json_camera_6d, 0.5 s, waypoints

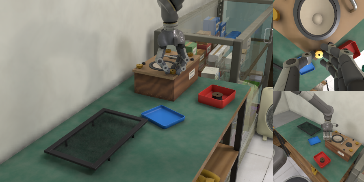R 154 -97 1513, 8 90 43, 97 -16 17, 23, tips 0 -22 176, 30 15 176, 0 24 179, -30 17 177. Base. Camera 683, -1 -91 -41
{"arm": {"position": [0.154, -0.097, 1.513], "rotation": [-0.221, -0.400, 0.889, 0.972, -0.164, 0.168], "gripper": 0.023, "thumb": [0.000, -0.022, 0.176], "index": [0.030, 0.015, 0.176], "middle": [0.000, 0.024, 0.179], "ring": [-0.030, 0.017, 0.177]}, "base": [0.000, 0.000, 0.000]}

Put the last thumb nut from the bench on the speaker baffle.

{"arm": {"position": [0.153, -0.098, 1.515], "rotation": [0.651, -0.318, 0.689, 0.756, 0.195, -0.625], "gripper": 0.008, "thumb": [0.000, -0.016, 0.174], "index": [0.030, 0.015, 0.176], "middle": [0.000, 0.011, 0.175], "ring": [-0.030, 0.017, 0.177]}, "base": [0.000, 0.000, 0.000]}
